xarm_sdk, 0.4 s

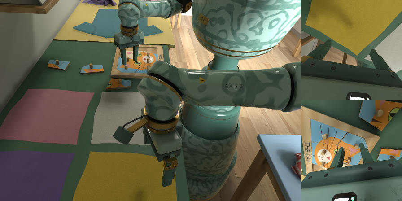R 351 -170 817, 0 -1 -100, 97 23 0, 43. L 437 351 864, -1 0 -100, 0 -100 0, 110. Base. Camera 581 631 1307, -30 -70 -65, -94 35 5
right.set_servo_cartesian([351.1, -169.6, 817.4, -179.8, 0.4, 103.1])
right.set_gripper_position(333)
left.set_servo_cartesian([437.5, 351.2, 863.7, -179.7, 0.4, -0.1])
left.set_gripper_position(850)
base.move(0.0, 0.0, 0.0)

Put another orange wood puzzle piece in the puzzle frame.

right.set_servo_cartesian([368.5, -152.5, 817.5, -179.6, 0.3, 119.2])
left.set_servo_cartesian([437.6, 351.3, 863.8, -179.7, 0.3, -0.1])
